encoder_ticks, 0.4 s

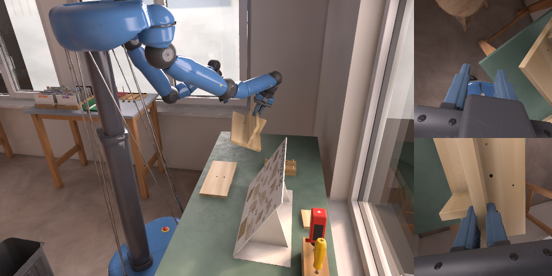R joints -10 50 43 21 -104 -45, 634 -40 994, -26 31 -91, -80 46 38, 15. L joints 6 22 95 6 -105 -1, 593 250 996, 21 -7 -98, 4 -100 8, 39. Torso joints 765. Base. Camera -265 -1304 1648, 38 81 -46, 89 -45 -6
1936,2613,2536,2291,867,1534,15,2118,2295,3128,2112,852,2035,39,765,0,0,2048

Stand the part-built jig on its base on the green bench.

1908,2608,2559,2234,832,1265,0,2106,2298,3141,2047,840,2010,39,765,0,0,2048
